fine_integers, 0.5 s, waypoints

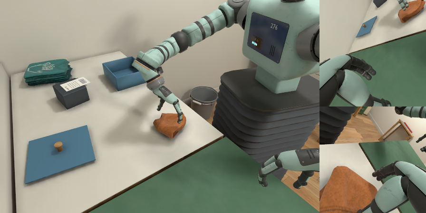R 471 62 874, 0 1 -100, -61 79 1, 81, tips 13 -11 103, 18 88 105, 3 90 105. L 329 431 953, 0 0 -100, -91 42 0, 53, tips 12 -6 105, 18 -72 105, 3 -72 105. Base. Camera 637 601 1335, -19 -77 -60, -97 24 0
47098,6181,87426,-10065,29717,124,8060,1302,-1073,10320,1793,8766,10475,332,8971,10510,32932,43127,95299,-16881,26484,7,5293,1225,-648,10467,1797,-7215,10535,340,-7188,10533,0,0,0

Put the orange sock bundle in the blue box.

46919,5992,86710,-11511,29227,-17,8060,1279,-1139,10269,1795,8896,10426,326,8923,10512,32938,43120,95300,-16881,26485,-3,5276,1234,-640,10467,1778,-7188,10585,330,-7185,10529,-2,0,4
